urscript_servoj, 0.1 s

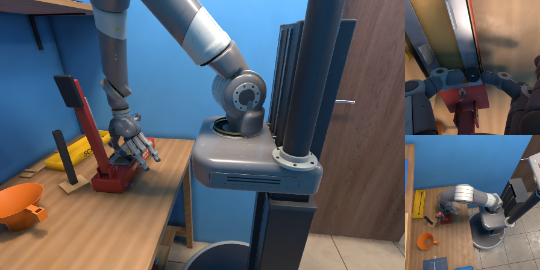R joints -18 35 -38 127 34 36 133, 462 -111 78, 0 0 -100, -96 27 0, 26, tips 0 -26 157, 30 111 167, 0 24 160, -30 102 174. Torso joints 811. Base. Camera 85 561 511, 11 -90 -43, -99 -12 -1
servoj([-0.3196, 0.6089, -0.6647, 2.2208, 0.5869, 0.6351, 2.3276])
rq_move(211)
set_thumb([0.000, -0.026, 0.157])
set_index([0.030, 0.111, 0.167])
set_middle([0.000, 0.024, 0.160])
set_ring([-0.030, 0.102, 0.174])
set_torso([0.811])
set_base([0.000, 0.000, 0.0000])

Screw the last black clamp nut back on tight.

servoj([-0.2140, 0.5677, -0.5455, 2.2230, 0.4812, 0.5806, 1.9668])
rq_move(209)
set_thumb([0.000, -0.027, 0.157])
set_index([0.030, 0.120, 0.161])
set_middle([0.000, 0.024, 0.159])
set_ring([-0.030, 0.115, 0.165])
set_base([0.000, 0.000, -0.0004])
